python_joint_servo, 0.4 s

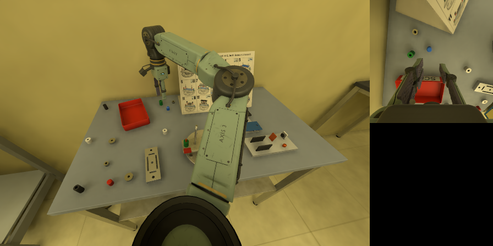R joints 25 111 -87 72 -70 99 -71, 797 136 970, -1 0 -100, -86 -51 1, 38. Torso joints 598. Base. Head 2 45. Camera 237 3 1329, 70 2 -71, 3 -100 0
arm.servo_j([0.440, 1.939, -1.517, 1.263, -1.221, 1.734, -1.243])
arm.gripper.move(0.038)
torso.move(0.598)
base.move(0.000, 0.000, 0.000)
head.move(0.031, 0.793)

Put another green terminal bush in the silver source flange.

arm.servo_j([0.231, 1.859, -1.620, 0.946, -1.304, 1.694, -1.259])
